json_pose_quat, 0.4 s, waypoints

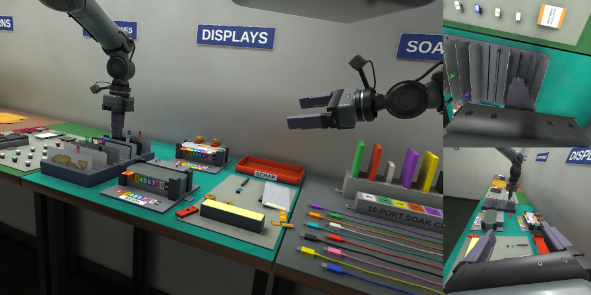R 173 -89 250, 69 68 -26, 72 -58 38, 94. L 527 364 93, -5 4 -100, 83 -55 -7, 0. Base. Camera -428 224 316, 94 -22 -25, -19 -98 10
{"right": {"position": [0.173, -0.089, 0.250], "rotation": [0.113, -0.659, -0.444, -0.597], "gripper": 0.094}, "left": {"position": [0.527, 0.364, 0.093], "rotation": [0.032, -0.881, -0.472, 0.013], "gripper": 0.000}, "base": [0.000, 0.000, 0.000]}

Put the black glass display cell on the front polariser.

{"left": {"position": [0.499, 0.368, 0.199], "rotation": [-0.095, -0.876, -0.470, -0.053]}}
